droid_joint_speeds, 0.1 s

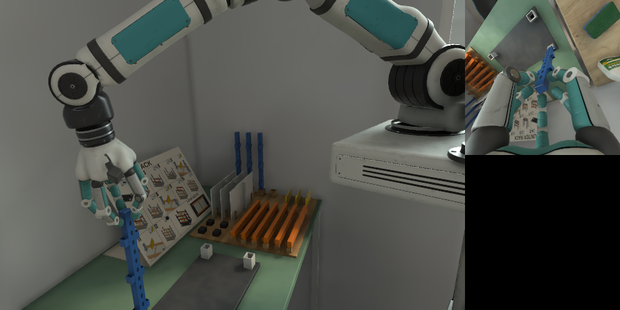R joints -56 49 72 -8 66 38, 441 506 1120, 4 -17 -98, 93 37 -3, 35, tips 0 -26 147, 25 -8 147, 15 20 146, -15 20 146, -25 -8 147. Torso joints 875. Base. Camera -92 719 1368, 69 -67 -26, -71 -71 -5

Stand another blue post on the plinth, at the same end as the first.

[0.03, -0.25, 0.01, 0.01, 0.24, -0.07, 0.78, 0.000, 0.000, 0.000, 0.000, 0.000, 0.000, 0.000, 0.000, 0.000, 0.000, 0.000, 0.000, 0.000, 0.000, 0.000, 0.002, 0.000, 0.000, 0.00]
